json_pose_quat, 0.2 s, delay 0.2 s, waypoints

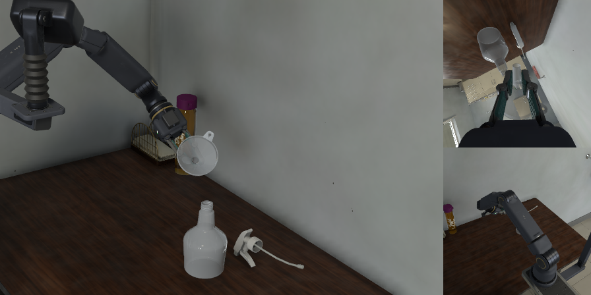R 652 -112 214, 12 -79 -60, 91 -15 38, 17. Camera -303 -1400 967, 57 71 -41, 79 -61 5
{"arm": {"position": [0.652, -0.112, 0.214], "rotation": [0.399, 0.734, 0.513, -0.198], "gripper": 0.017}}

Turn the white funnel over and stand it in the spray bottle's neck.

{"arm": {"position": [0.618, -0.180, 0.221], "rotation": [0.483, 0.597, 0.503, -0.397], "gripper": 0.013}}
